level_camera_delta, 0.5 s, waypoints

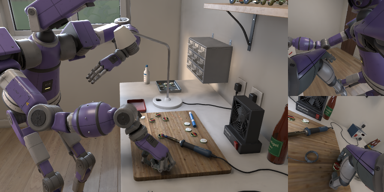R 40 543 619, 1 100 0, 91 0 -42, 25, tips 16 19 106, 16 75 107, 6 43 74, -10 40 66. L -237 340 1043, -66 74 12, 30 11 95, 96, tips 15 12 123, 21 -106 124, 4 -106 125, -13 -107 122. Camera 1316, 0 40 92, 100 1 0

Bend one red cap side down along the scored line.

R500502500500500501492t501505500i501493500m500501500r500500499 L500500500500500500500
